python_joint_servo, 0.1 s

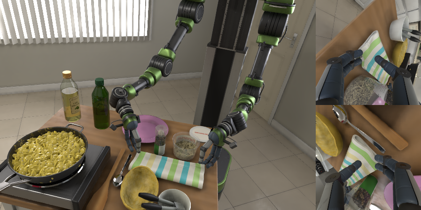R joints 8 43 45 -110 65 -81, 796 -157 50, 27 44 -86, -49 -70 -52, 30, tips 0 -25 145, 12 22 147, -12 22 146. L joints -3 11 89 55 -26 115, 726 124 50, 68 -18 -71, 59 -43 68, 28, tips 0 23 145, 12 -21 147, -12 -22 147. Torso joints 624. Camera 1449 206 725, -79 -34 -52, -43 90 7
right.servo_j([0.135, 0.747, 0.790, -1.918, 1.132, -1.422])
right.gripper.move(0.030)
right.move_thumb(0.000, -0.025, 0.145)
right.move_index(0.012, 0.022, 0.147)
right.move_middle(-0.012, 0.022, 0.146)
left.servo_j([-0.058, 0.184, 1.549, 0.963, -0.460, 2.001])
left.gripper.move(0.028)
left.move_thumb(0.000, 0.023, 0.145)
left.move_index(0.012, -0.021, 0.147)
left.move_middle(-0.012, -0.022, 0.147)
torso.move(0.624)

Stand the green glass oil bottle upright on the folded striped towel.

right.servo_j([0.132, 0.679, 1.057, -2.099, 1.182, -1.261])
right.gripper.move(0.028)
right.move_thumb(0.000, -0.024, 0.145)
right.move_index(0.012, 0.023, 0.147)
left.servo_j([-0.046, 0.221, 1.705, 0.581, -0.738, 2.423])
left.move_thumb(0.000, 0.024, 0.145)
